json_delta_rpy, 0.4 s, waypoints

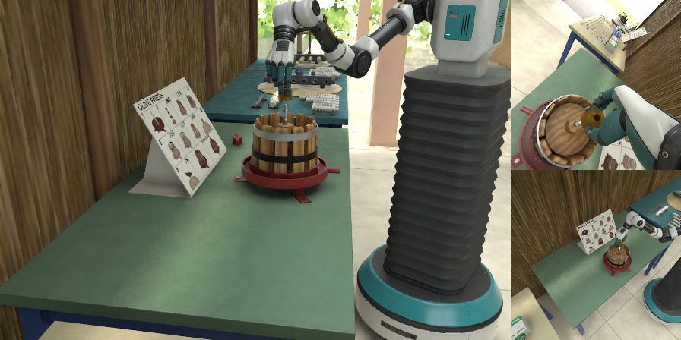R 642 -282 287, 0 0 -100, 88 48 0, 30, tips 16 24 124, 24 68 125, 7 69 125, -11 42 56, -22 42 51. Base. Camera 1734 495 560, -72 -59 -36, -63 78 0

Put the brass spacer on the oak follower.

{"arm": {"position": {"x": 0.6, "y": 2.1, "z": -7.2}, "rotation": {"roll": 0.2, "pitch": 0.0, "yaw": 0.0}, "grip": 0.16, "thumb": {"thumb_x": 1.8, "thumb_y": 24.3, "thumb_z": -7.7}, "index": {"index_x": -2.3, "index_y": -14.2, "index_z": -3.9}, "middle": {"middle_x": -0.6, "middle_y": -13.5, "middle_z": -4.9}, "ring": {"ring_x": -0.2, "ring_y": 0.2, "ring_z": -0.2}, "little": {"little_x": 0.5, "little_y": 0.0, "little_z": 0.3}}, "base": {"forward": 0.6, "left": -0.2, "turn_left": 0.0}}
